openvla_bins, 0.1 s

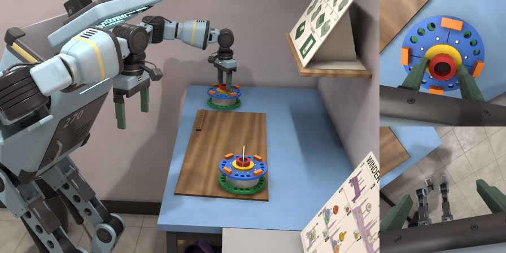R -148 -29 1320, 0 91 42, -42 38 -83, 110. L 152 -182 2185, 0 91 42, -50 -36 79, 52. Base. Camera 841, 0 -91 -42

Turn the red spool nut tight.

128 128 128 128 128 128 255 128 128 128 128 90 111 120 128 128 128
